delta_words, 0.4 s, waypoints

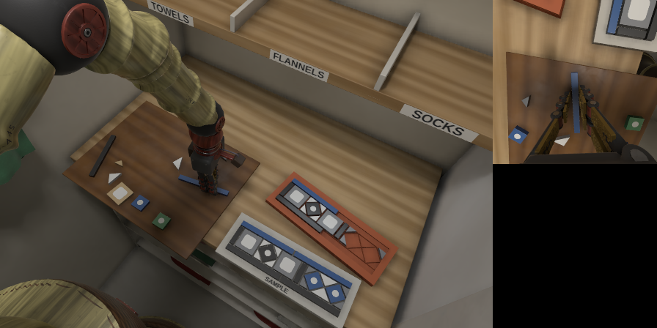R -70 812 477, 0 100 0, -35 0 -94, 18. Base. Camera 845, 3 83 56, 100 -3 0

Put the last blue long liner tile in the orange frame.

R up 3 tipaway 0 close 8 B500500500
